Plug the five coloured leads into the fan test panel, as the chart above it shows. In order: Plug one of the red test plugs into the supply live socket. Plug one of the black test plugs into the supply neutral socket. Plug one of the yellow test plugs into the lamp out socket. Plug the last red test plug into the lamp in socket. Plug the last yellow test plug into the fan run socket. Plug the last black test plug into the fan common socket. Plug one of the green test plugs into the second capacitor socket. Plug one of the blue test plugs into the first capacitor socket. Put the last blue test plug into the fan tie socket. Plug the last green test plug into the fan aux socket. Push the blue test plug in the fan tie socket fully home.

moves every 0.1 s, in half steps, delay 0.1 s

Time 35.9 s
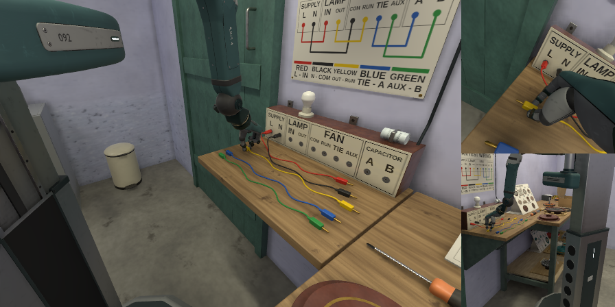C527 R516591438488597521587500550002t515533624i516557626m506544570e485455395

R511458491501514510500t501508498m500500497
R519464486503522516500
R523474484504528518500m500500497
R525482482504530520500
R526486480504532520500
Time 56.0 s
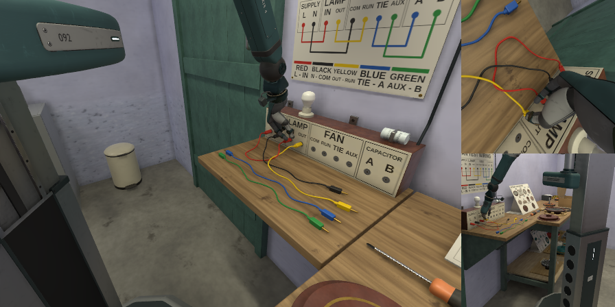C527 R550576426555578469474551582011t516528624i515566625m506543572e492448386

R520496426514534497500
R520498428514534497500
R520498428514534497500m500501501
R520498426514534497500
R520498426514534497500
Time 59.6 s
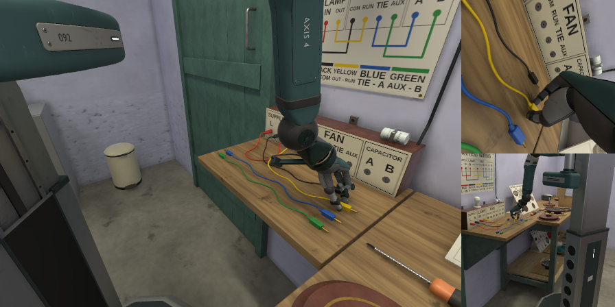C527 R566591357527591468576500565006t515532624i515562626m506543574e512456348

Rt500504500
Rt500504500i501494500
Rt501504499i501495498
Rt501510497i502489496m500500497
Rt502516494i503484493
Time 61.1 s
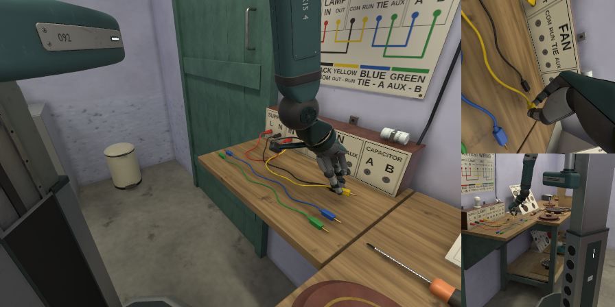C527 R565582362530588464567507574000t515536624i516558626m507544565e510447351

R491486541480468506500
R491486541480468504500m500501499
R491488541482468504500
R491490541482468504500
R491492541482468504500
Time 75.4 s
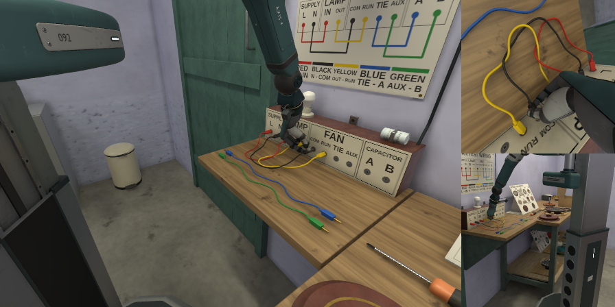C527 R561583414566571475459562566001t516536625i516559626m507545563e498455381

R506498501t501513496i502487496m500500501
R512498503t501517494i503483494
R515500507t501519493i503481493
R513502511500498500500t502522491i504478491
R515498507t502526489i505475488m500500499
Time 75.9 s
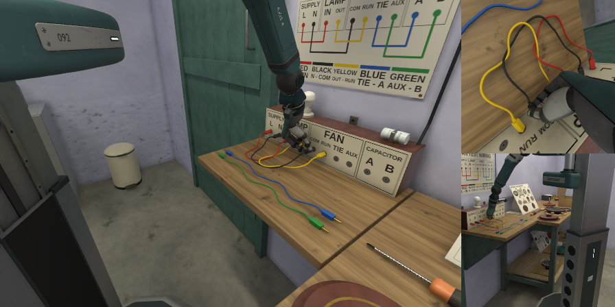C527 R562583415566571475459562566000t516537625i516559626m507545563e498456381

R518492502t502528487i506471486
R516494505t502531485i506469484
R515500511t503534482i507466481
R519496508
R520492504t502533483
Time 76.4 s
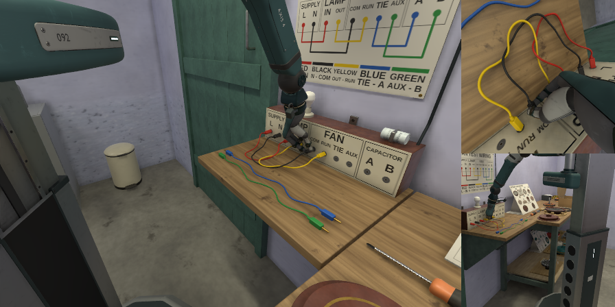C527 R563583416566571475458563565000t518538624i516559626m507545563e498458381

R520496502t501533483
R516502503
hold
R512498505
hold
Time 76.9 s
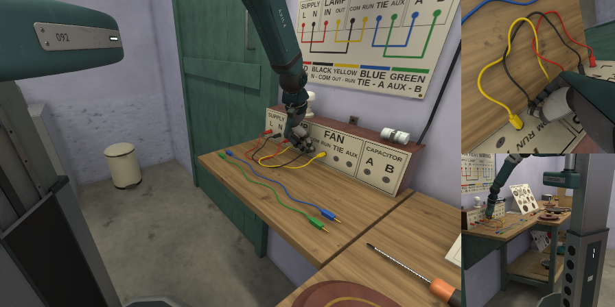C527 R564583416566571475458563565000t517538624i516559626m507545562e498459381

R512498505
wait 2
R508500501t500517493i503481492
R504500500t500501500i500499500
Rt500498500i500502500
R500498500t500496500i499504500
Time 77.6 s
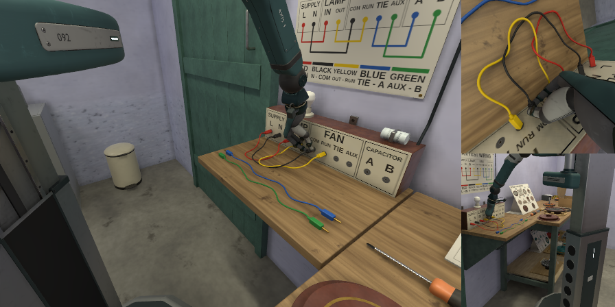C527 R564583416566571475458563566000t517538624i517560626m507545562e498458381

R488488501t499491499i499506499m500500502
R474474500502502500500t499491500i499506499m500499507
R472470482506512499500t498494500i499502499m500499505
R477476462510524499500i500499500m500500506
R484486449514532499500t499500500m500500502
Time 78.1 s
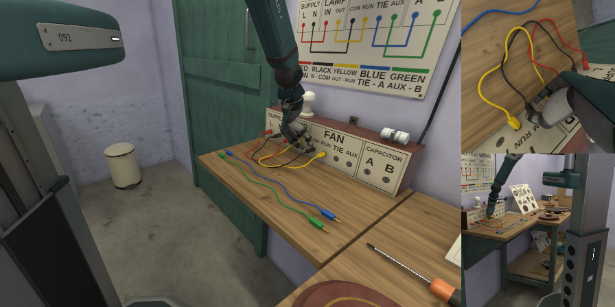C527 R560579415566571474461561568012t516528624i515567625m507544568e497451381

R487492445514534499500m500500502
R489494441514536499500m499500502
R489494441514536499500
R491494441514536499500m500500502
R491498439514536499500m500500502
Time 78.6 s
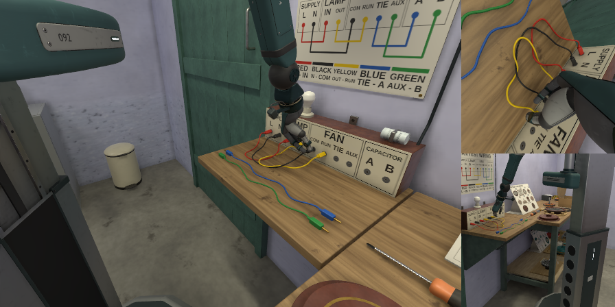C527 R556576400557574465486551585012t515528624i516566625m506544571e499442375

R493498438514536499500m500500502
R491498439514534499500m500500502
R491498439516534499500
R491498439516534499500
R491500439516534499500
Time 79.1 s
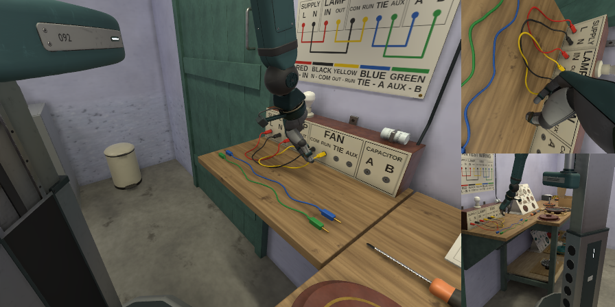C527 R553576385545579459515539591012t515528624i516566625m506543574e502438367

R491500439516534499500
R491500439516534497500
R491500439516534497500
R491500441516534497500
R491500441516534497500
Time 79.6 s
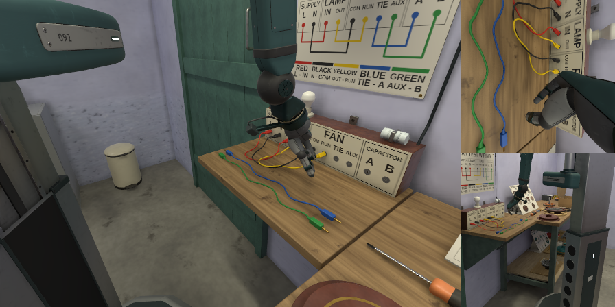C527 R550576369534584458544525586012t515528624i516565625m506543574e505436358

R491502443518534496500
R493504442518534496500
R491504443518534496500
R491504443516534497500
R491506445516532495500
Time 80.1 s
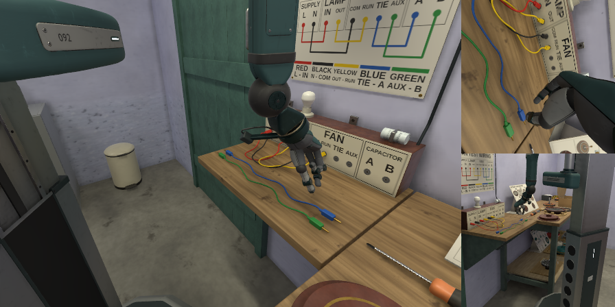C527 R547576355524590463570510571012t515528624i516565625m506543574e508437349

R492510451516530495500
R495520464512522497500
R498524478506512497500
R499516488
hold
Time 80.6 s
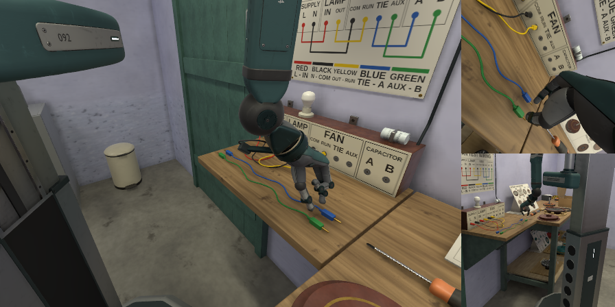C527 R545580345519593469584500554012t515528624i516565625m506543574e510442342

hold
hold
R500516500
R500532500
R500538500
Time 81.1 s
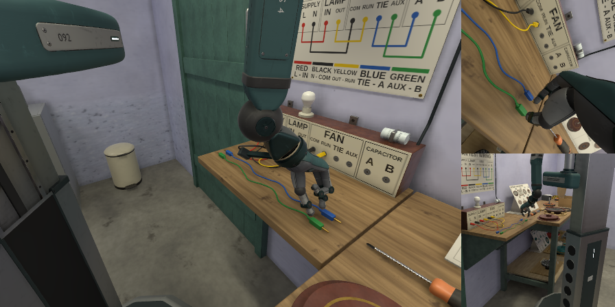C527 R545583344520593469584500554012t515528624i516565625m506543574e511443341

R500532502
R500528502
R498524500
R500514500
R500504500
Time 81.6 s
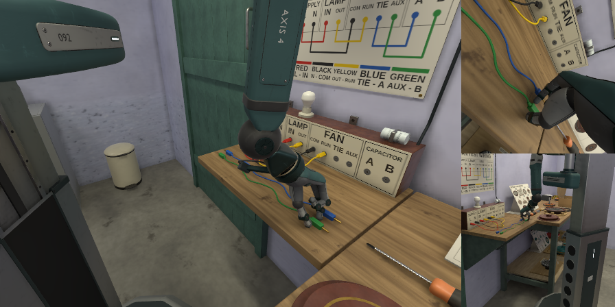C527 R545591344520593469584500554011t515528624i516565625m506543574e512452342

Ri499500500
hold
Rt500504499i500496499m500500499
Rt501507499i501494499m500500497
Ri501494499
Rt500506499i501495499m500500497
R500496500t500504499i500495499m500500497
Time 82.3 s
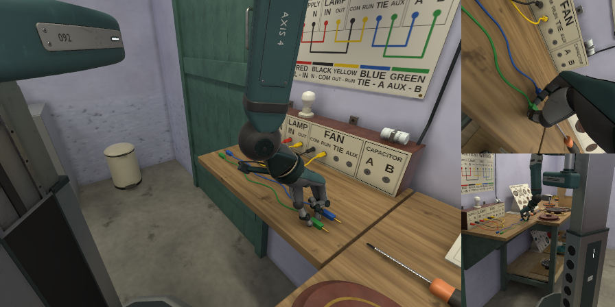C527 R545591344520593469584500554003t516534623i516560624m506543571e513452342

R502480500498498500500i500496499m500500497
R504464502496496500500t500504499m500500497
R513458507490488503500t500505499i501496499m500500497
R519464512484478505500i501495499m500500497
R527474514480472506500m500500497
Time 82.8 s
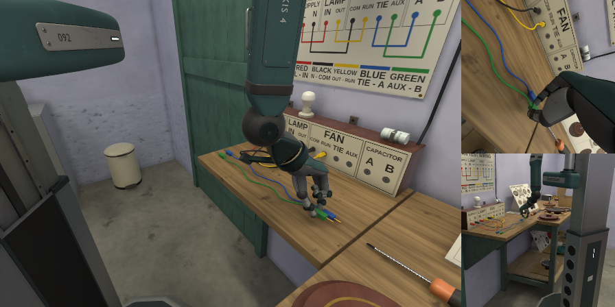C527 R547584345521592466580504559002t516535623i516559624m507544567e511446342

R529484516478470506500t501506498i501494498
R529488516478470506500t501507498i501493498m500501498
R529486516478468506500
R529488516478468506500i501493498
R529490516478468506500t501508498i501492497m500501499
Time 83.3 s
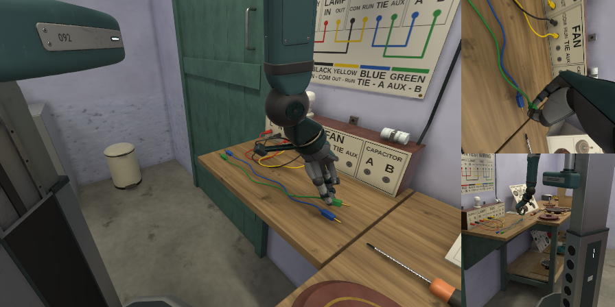C527 R554579348527585455561521577002t516535623i516559625m507544563e509440345

R529490516480468504500
R529492516480468504500t501509498i501491497
R529494516480468506500
R529496516480468506500t501510497i502490497
R529496516480468506500t501511496i502489496
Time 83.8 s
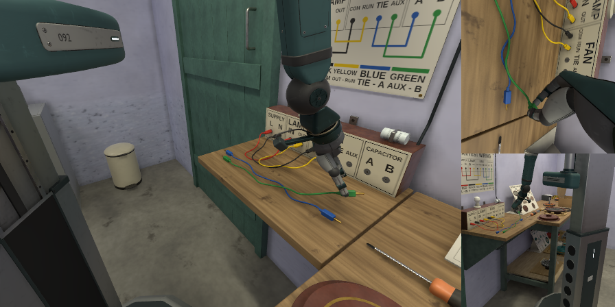C527 R563577352538577449535539585002t516535624i516559625m507545563e509440348

R529498516482468506500t501512496i502487496
R529500516482468506500t501513495i502486495
R529502516482466506500t501514495i502485494
R531504515482466506500
R531506513482466506500
